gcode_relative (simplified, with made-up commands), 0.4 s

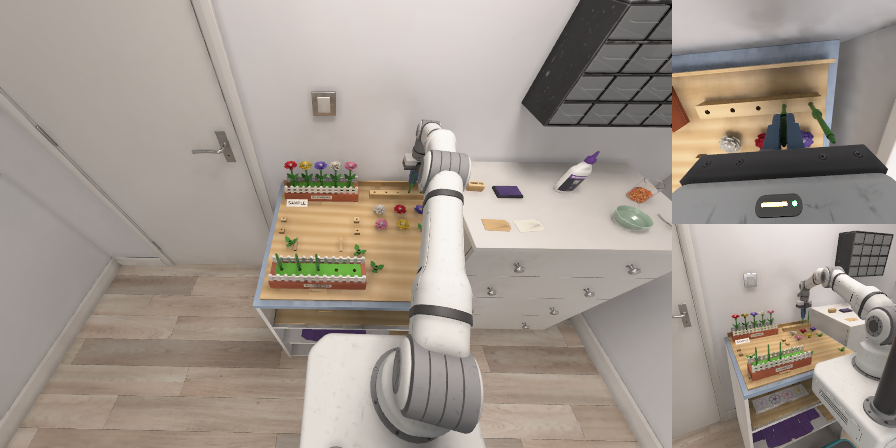R 795 -141 108, 0 0 -100, 2 -100 0, 7. Base. Head 2 51. Camera 0 152 793, 63 2 -78, 3 -100 0

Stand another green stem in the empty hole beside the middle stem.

G91 G1 X-2.3 Y1.8 Z55.4 A0.0 B0.0 C0.0 S0.0
